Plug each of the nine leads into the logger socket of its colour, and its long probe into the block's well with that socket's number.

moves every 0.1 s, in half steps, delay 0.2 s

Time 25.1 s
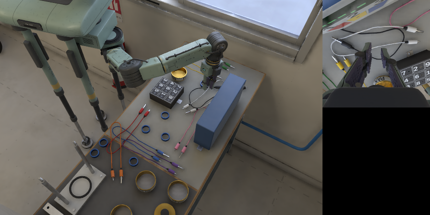C555 R548750449495600492411492454021e465704431

R487500482496550498500
R489500481494550500500e493498498
R489500481493550498500e492500497
R489500481493550498500e490492501
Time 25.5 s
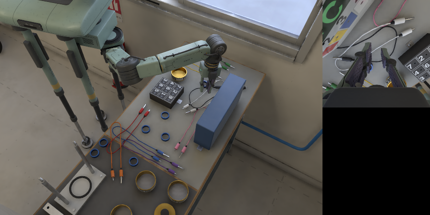C555 R545750446493599491401492486021e462702431

R487500482493550498500e492496499
R489500483493548498500e496512493
R489500481493548498500e496510493
R489500481493550498500
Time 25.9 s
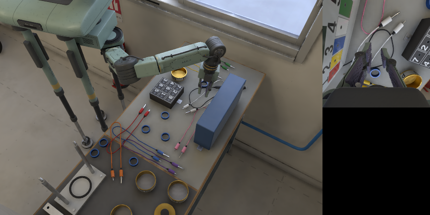C555 R542750441490599489405494529021e460702430

R487500482492550497500
R487500482490550498500
R489502481490550498500
R489502481492550497500e490482506
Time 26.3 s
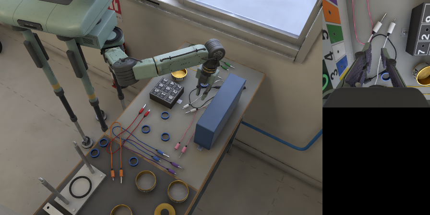C555 R540750438488599488419497559021e459701430

R487500482490550495500
R487502482490548495500
R487514479493534498500
R486524478496520498500
